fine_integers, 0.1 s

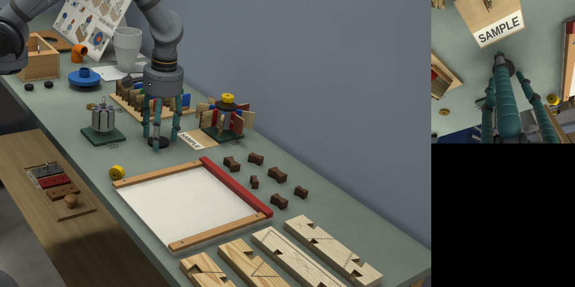R 532 -241 15, 0 -1 -100, 34 -94 1, 70. Base. Camera -134 -1292 685, 56 68 -47, 81 -58 12
53209,-24070,1539,30892,5398,11,6975,0,0,0

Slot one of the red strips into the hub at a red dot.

53328,-23828,3991,30900,5332,19,6972,0,-5,-2
